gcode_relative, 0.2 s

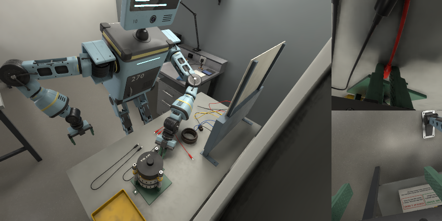R 30 -447 716, -1 2 -100, 0 100 2, 110. L 490 -179 766, 21 -53 -82, 93 38 0, 11. Base. Camera 813 -547 1563, -50 56 -66, 69 72 9

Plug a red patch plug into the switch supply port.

T2 G91 G1 X1.0 Y8.9 Z36.2 A-0.1 B-0.1 C1.5 S0.4
